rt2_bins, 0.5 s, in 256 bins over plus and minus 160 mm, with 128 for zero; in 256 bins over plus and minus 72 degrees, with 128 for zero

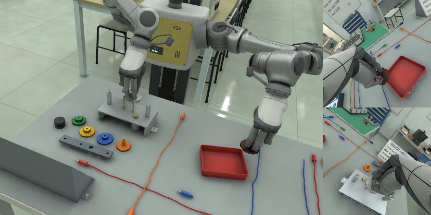R 589 8 133, -1 0 -100, 100 -10 -1, 9, tips 16 37 134, 26 61 136, 7 63 136, -11 45 64. L 673 403 128, 0 0 -100, -100 10 0, 9, tips 16 -37 134, 26 -63 136, 7 -61 135, -11 -46 63. Camera 1286 244 648, -78 -15 -61, -27 96 11

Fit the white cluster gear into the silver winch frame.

0 128 128 124 128 128 128 255 128 128 128 128 128 128 128 128 128 128 128 128 128 128 128 128 128 128 255 128 129 128 128 128 128 128 128 128 128 128 128
